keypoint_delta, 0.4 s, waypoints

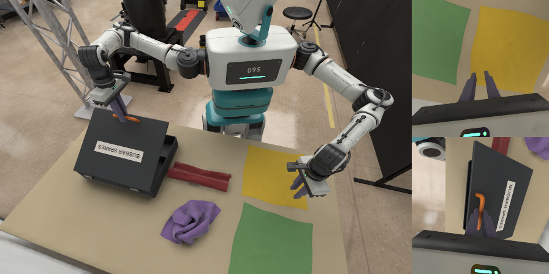R -347 542 523, 0 100 -2, -28 -2 -96, 12. L 338 710 269, 0 100 0, -8 0 100, 25. Base. Camera 780, -2 79 61, 100 2 0

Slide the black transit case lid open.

R498487490495501492498500500 L500500500499501504500501495 B500500500
